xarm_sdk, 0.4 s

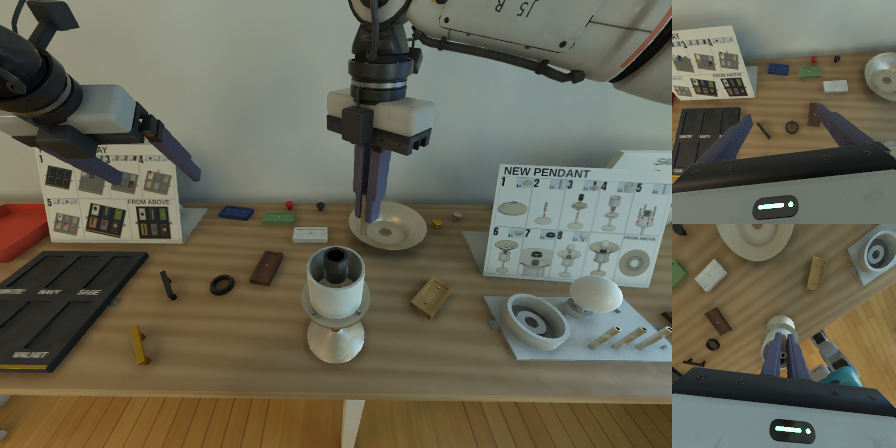R 470 -49 310, 0 -1 -100, -71 -70 1, 10. L 533 313 341, 57 6 -82, 10 -99 0, 120. Base. Head 0 39. Camera 156 1 537, 78 0 -63, 0 -100 0
right.set_servo_cartesian([469.7, -49.0, 309.5, 179.6, -0.4, -45.2])
right.set_gripper_position(67)
left.set_servo_cartesian([532.8, 312.9, 341.4, -179.8, -35.1, 5.8])
left.set_gripper_position(799)
base.move(0.0, 0.0, 0.0)
head.move(0.0, 39.0)

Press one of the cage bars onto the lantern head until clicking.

right.set_servo_cartesian([470.6, -46.7, 299.9, 179.9, -0.2, -45.2])
right.set_gripper_position(1)
left.set_servo_cartesian([532.6, 311.7, 341.8, -179.9, -35.1, 5.8])
base.move(-0.2, 0.0, 0.0)
